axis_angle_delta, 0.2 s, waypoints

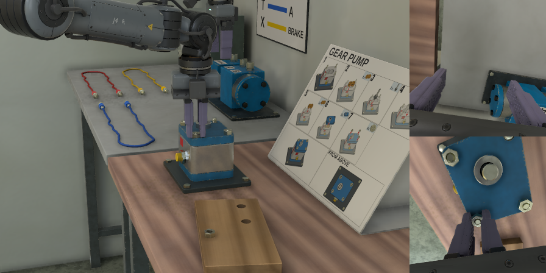R 306 -84 120, 0 0 -100, 99 -17 0, 16. L 479 283 215, 0 0 -100, 0 100 0, 94. Base. Camera -37 -1259 500, 28 91 -31, 96 -29 0

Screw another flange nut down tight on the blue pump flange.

right rotation: 0.00 0.00 -1.00 26.5; gripper: 0.0
left position: 0.0 0.0 0.0
base: 0.0 0.0 0.0
